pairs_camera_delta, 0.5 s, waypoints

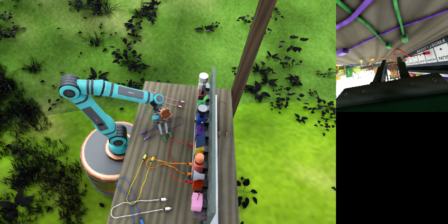R -26 135 1593, 22 97 -9, 96 -21 18, 28. Base. Camera 2198, 2 -64 -77

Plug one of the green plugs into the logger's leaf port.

position x=-3 y=+32 z=+33 rotation rx=+0.0 ry=-1.4 rz=-1.6
